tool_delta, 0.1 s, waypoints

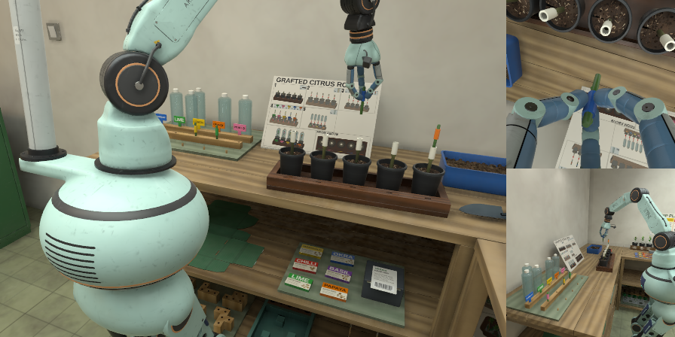R 321 189 1013, 21 97 13, -79 9 61, 8, tips 0 -11 146, 11 6 146, -10 6 146. Base. Camera 474, 1 39 92, 100 -2 0

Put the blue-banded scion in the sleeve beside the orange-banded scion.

R511410527500500497492t500507497i490494494m511494494 B500500500
